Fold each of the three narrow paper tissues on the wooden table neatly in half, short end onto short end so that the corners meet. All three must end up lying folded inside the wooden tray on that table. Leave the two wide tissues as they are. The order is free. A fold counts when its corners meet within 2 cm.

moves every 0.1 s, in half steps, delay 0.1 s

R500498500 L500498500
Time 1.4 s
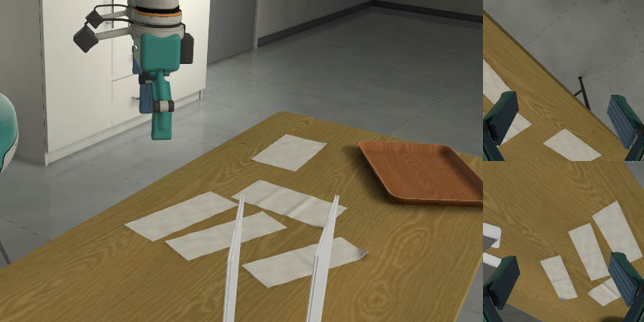C522 R479580467500600500472500596096e411500475 L462592561500600500472500596096e404508594

R498502501 L498502501
R498510501e500512500 L498510501e500514500
R499522498e500528500 L500522500e500528500
R500534500e500538500 L499534498e500538500
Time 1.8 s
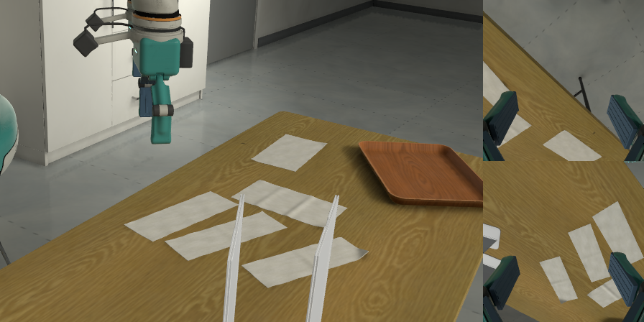C522 R479583467500600500472500596096e411503475 L462595561500600500472500596096e404511594

R500544500e502542499 L499544498e502542499
R498550501e504544499 L498550501e504544499
R499544498e502542499 L498544501e502542499
R500538500e500540500 L500538500e500540500
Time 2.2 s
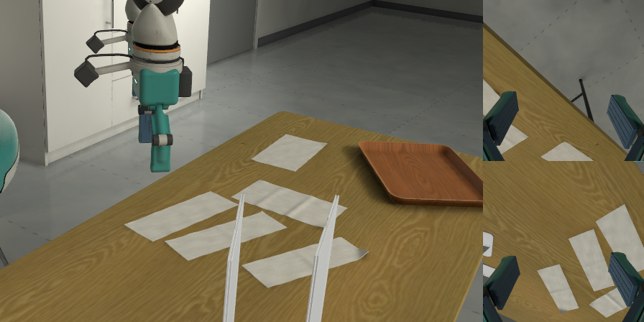C522 R479592467500600500472500596096e411510475 L462605561500600500472500596096e404518594

R498536501e500540500 L500536500e500540500
R498536501e500540500 L500536500e500540500
R499536498e500540500 L497536499e500540500
R499536498e500540500 L497536499e500540500
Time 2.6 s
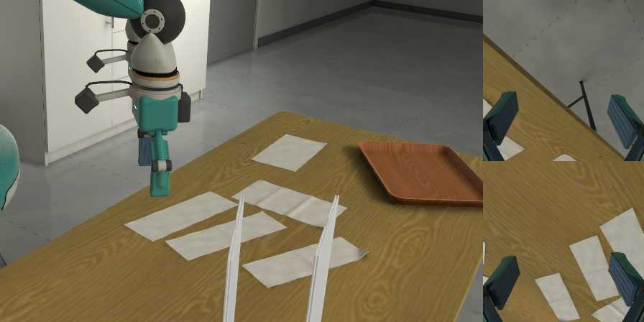C522 R479601467500600500472500596096e411519475 L462614561500600500472500596096e404528594

R498536501e500540500 L500536500e500540500
R498538501e500540500 L500538500e500540500
R500538500e500540500 L498538501e500540500
R500536500e500540500 L498536501e500540500
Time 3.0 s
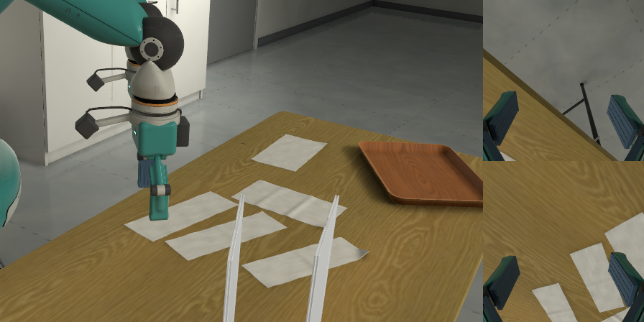C522 R479611467500600500472500596096e411530475 L462624561500600500472500596096e404539594

R498534501e500540500 L500534500e500540500
R498530501e498538501 L500530500e498538501
R500520500e496534501 L499520498e496532499
hold
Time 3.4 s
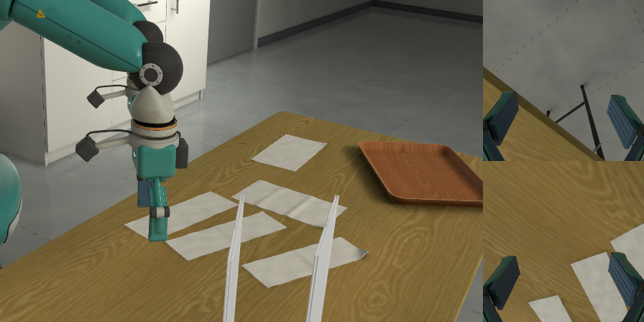C522 R479618467500600500472500596096e411537475 L462630561500600500472500596096e404545594

hold
R497498499 L498498501
hold
hold
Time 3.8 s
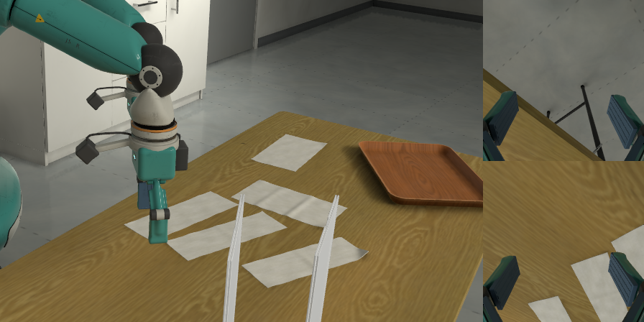C522 R479618467500600500472500596096e410539475 L462631561500600500472500596096e403547594

R517500513495494493496
R537500527491488486488
R554500538489482481500
R565500545486478477481
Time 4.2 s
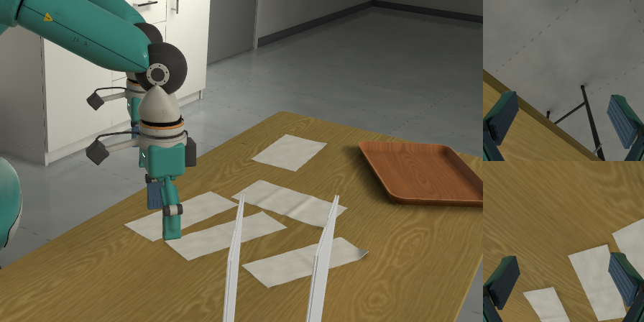C522 R484619471507600496466506594094e411539476 L462631561500600500472500596096e404547594

R568498548485478476500
R568498548484478474490
R567500546484478474500 L500498500
R568500548485476476491
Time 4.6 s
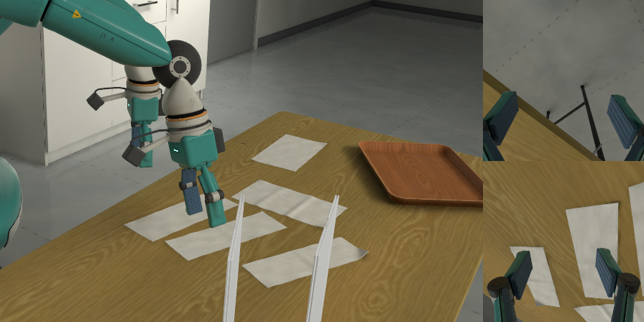C522 R500619481526596487453525585070e416540481 L462631561500600500472500596096e404547594

R568498548485476476500
R568498548484478474491
R568498548484478474500
R568498548484476474490
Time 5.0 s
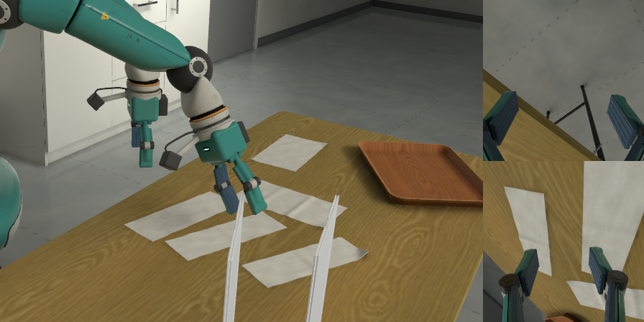C522 R517619494548586482445546570055e424543488 L462631561500600500472500596096e404547594

R568498548484476474500
R568496548486476473490
R568496548486478473500
R568496548484478474491
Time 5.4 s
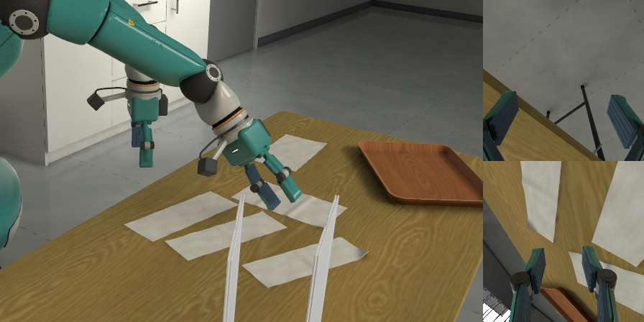C522 R531619503565574483444562555040e429546492 L462631561500600500472500596096e404547594

R568498548485478476500
R568498548485478476491
R568496548484476474500
R568494548484476474490
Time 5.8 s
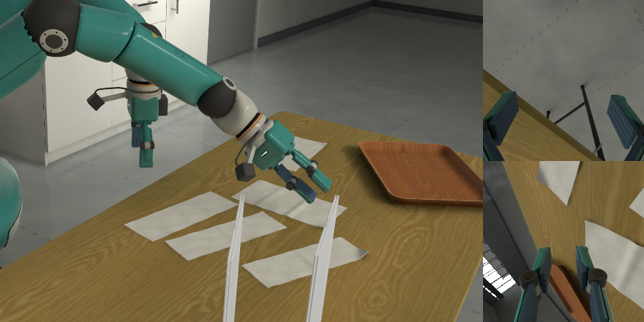C522 R548620516582557488450579535026e439556499 L462631561500600500472500596096e404547594

R567496546484478474500
R568496548484478474491
R570496547484476474500
R569494546484476474494
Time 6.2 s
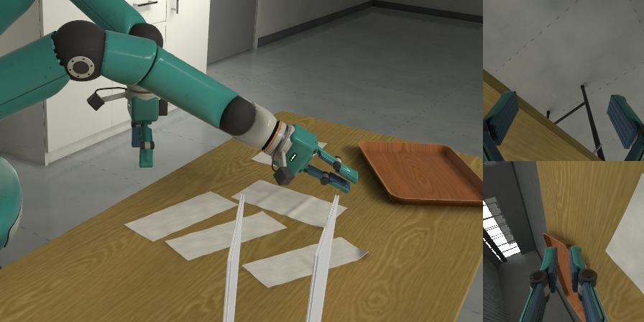C522 R561620526591542497459589519012e446564504 L462631561500600500472500596096e404547594

R567496546486478473500
R565496547486478473493
R556496539488482477500
R543494527490486482500
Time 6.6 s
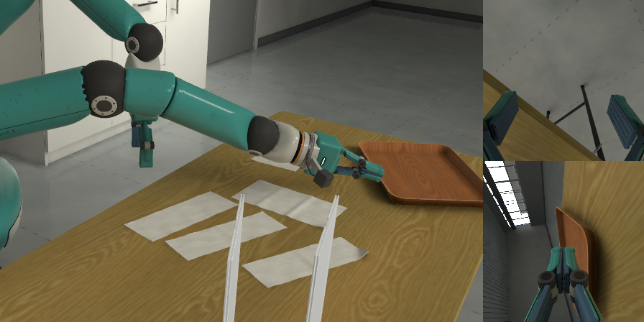C522 R576620537596525509475597502000e453581511 L462631561500600500472500596096e404547594

R524492513494492489500
hold
hold
R501496497
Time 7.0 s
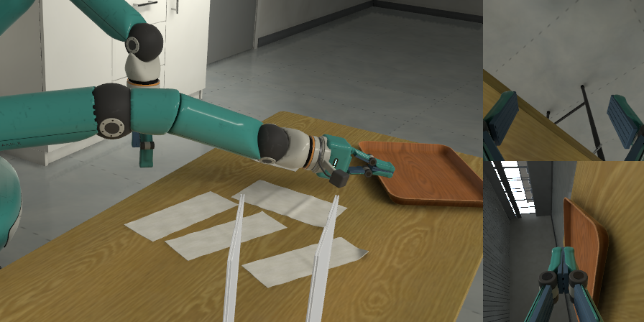C522 R580620540597520513481598497000e456591514 L462631561500600500472500596096e404547594

hold
hold
hold
hold
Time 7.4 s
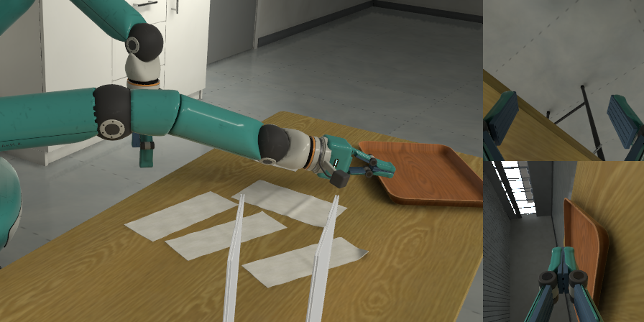C522 R580620539597519513481598498000e456592514 L462631561500600500472500596096e404547594

R499494498
R497492497
hold
hold
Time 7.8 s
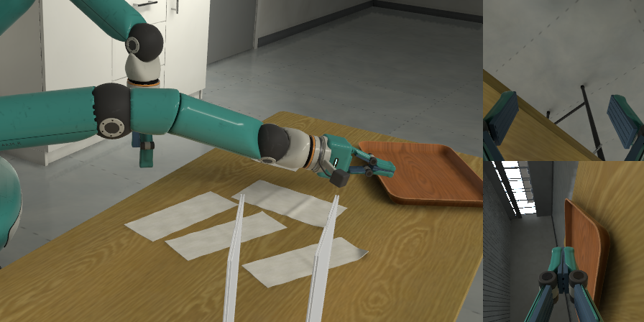C522 R580619539597519513481598497000e456591514 L462631561500600500472500596096e404547594

hold
R505516502
R512532504
R514538504
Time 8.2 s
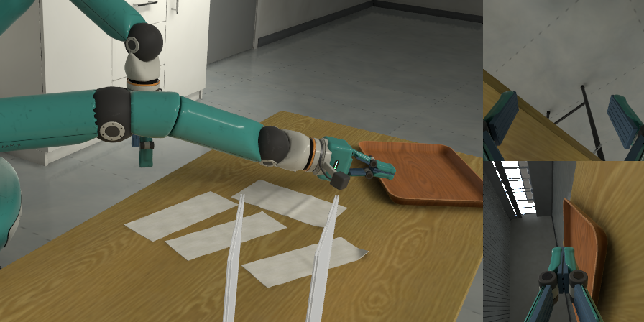C522 R581622539597520513481598498000e456593514 L462631561500600500472500596096e404547594

R511532502
R504522501
R501514502
hold
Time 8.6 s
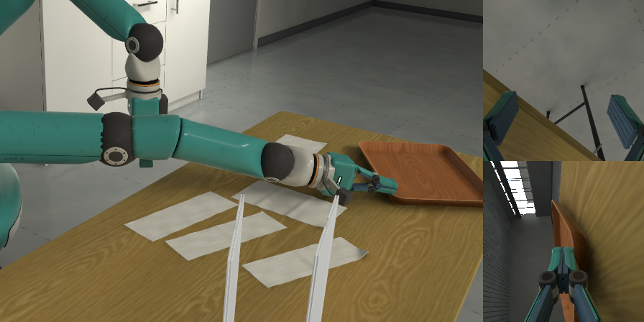C522 R583628540597519513481598498000e457605517 L462631561500600500472500596096e404547594

R500506500500500500500
hold
hold
R486504503500500506500
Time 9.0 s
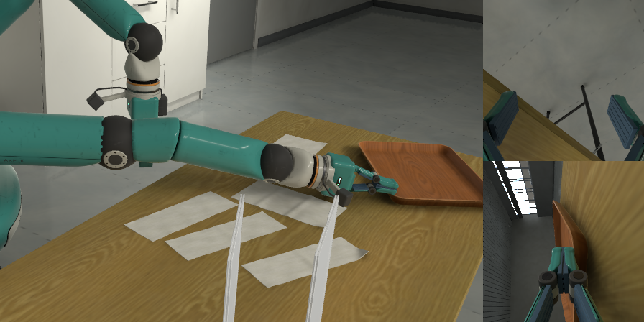C522 R583628540597518513482598498000e457607518 L462631561500600500472500596096e404547594

R474504505498500511500
R460504508497498516500
R452504508498498518500
R448504508498500518500
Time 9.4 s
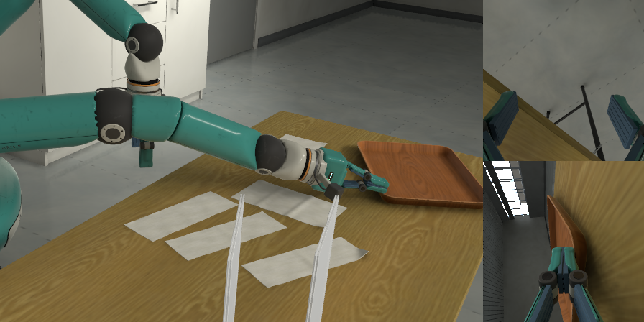C522 R577628541596526513474597496000e456594515 L462631561500600500472500596096e404547594

R446504509498500520500
R446502509497498520500
R447502506497498520500
R447502506498500520500
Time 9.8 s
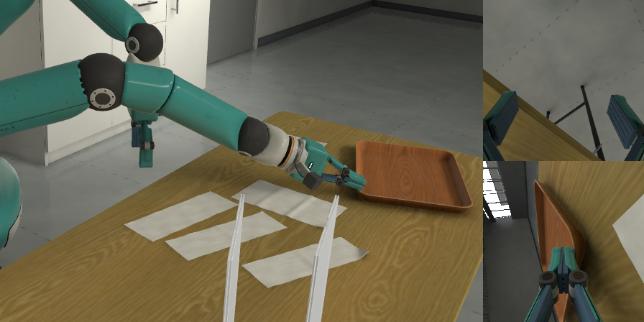C522 R565628542591540512460592495000e451575511 L462631561500600500472500596096e404547594

R448502508498500518500
R456502507497500516500
R466502506498500513500
R480502503
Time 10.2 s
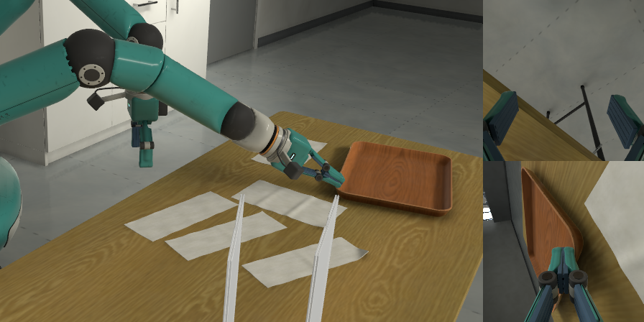C522 R557628543586549511451587494000e448569510 L462631561500600500472500596096e404547594

hold
R496502499
hold
R494502500499500503500
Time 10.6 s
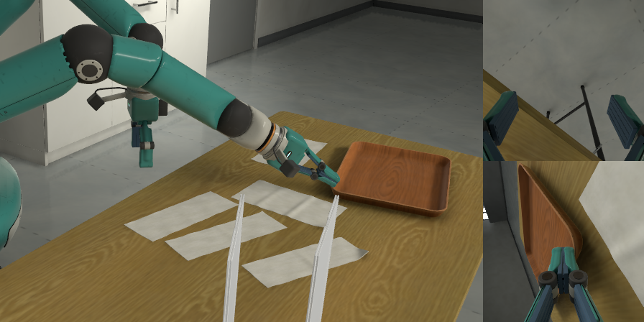C522 R556628544586550511450586494000e447567510 L462631561500600500472500596096e404547594

R487502505499500504500
R475502509499500504500
R463502515498500507500
R458502519499500509500
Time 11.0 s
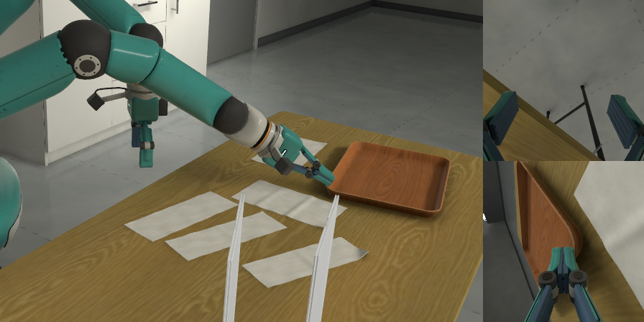C522 R552628545585552511448585493000e446565510 L462631561500600500472500596096e404547594

R454502520499498509500
R454502520499498509500
R454502520499500509500
R456502520499500509500
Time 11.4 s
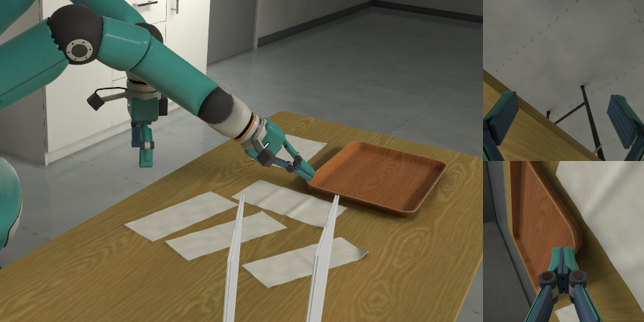C522 R543628550581557511443582492000e442560511 L462631561500600500472500596096e404547594

R461502516499500509500
R469502513
R481502507499500504500
hold
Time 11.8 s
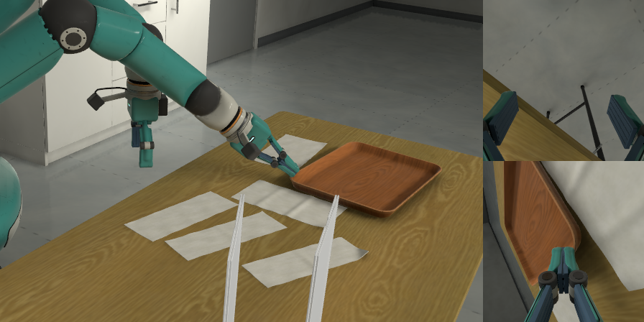C522 R536628553579561510440580492000e439556512 L462631561500600500472500596096e404547594

hold
R490480501
R480460498501498502510
R469452485496494508506
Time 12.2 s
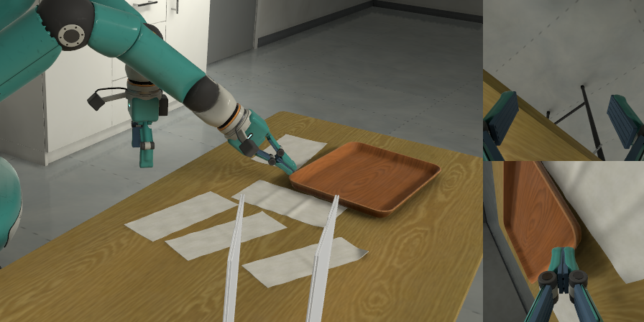C522 R535625553578562511439579491000e438554512 L463631561500600500472500596096e404547594

R460462472492490513508
R458480464490484520500
R453494457488480526504
R452498455486480526500
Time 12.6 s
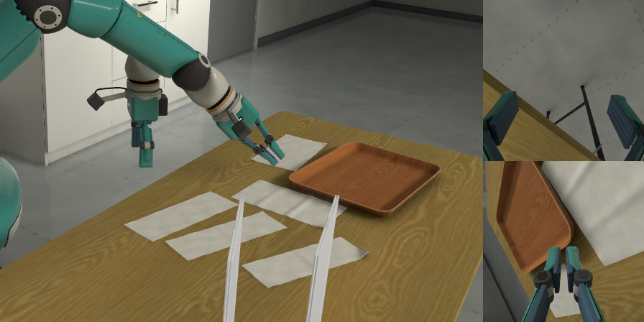C522 R525619545567573514430568479010e430546504 L462631561500600500472500596096e404547594

R451498456484480527504
R451500456486478526500
R451500456486478526504
R451500456486478526500
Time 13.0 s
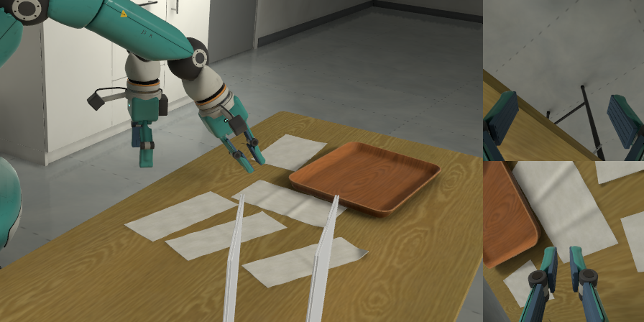C522 R515619537551584515424553463016e427543499 L462631561500600500472500596096e404547594

R451498458486478526504
R451498456486480526500
R450496454486480526504
R450498454484478527500
